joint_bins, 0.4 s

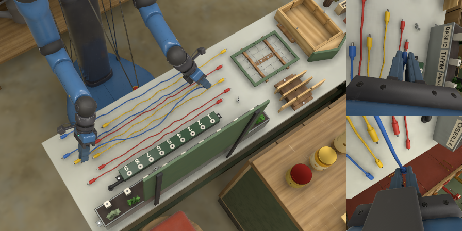R joints 3 -7 110 -26 -73 -88, 493 -327 100, 47 -44 -77, 87 5 50, 12. L joints -10 -6 110 -31 -79 -77, 495 259 102, 46 43 -77, 87 -5 49, 12. Torso joints 757. Base. Camera 997 -348 1620, -28 25 -93, 56 83 6

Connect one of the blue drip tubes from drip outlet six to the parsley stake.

132 114 153 174 143 138 0 131 120 153 166 144 141 1 128 128 128 128
